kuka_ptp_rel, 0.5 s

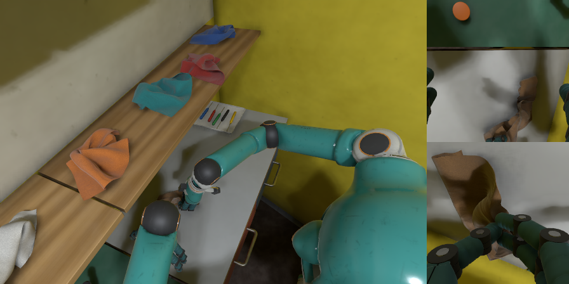R joints 77 35 -51 103 45 -97 -52, 552 -53 908, 45 2 -89, -47 85 -22, 0, tips 0 -4 146, 12 6 147, -12 5 147. L joints 92 59 -59 111 -103 93 71, 510 143 991, 30 0 -95, 95 0 30, 126, tips 0 75 145, 12 -74 147, -12 -74 147. Torso joints 452. Base. Camera 218 302 1659, 34 -61 -71, -91 -42 -7

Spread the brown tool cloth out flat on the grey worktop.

R: PTP_REL {A1 -4.56, A2 6.01, A3 4.77, A4 9.41, A5 -6.03, A6 -0.20, A7 11.59}
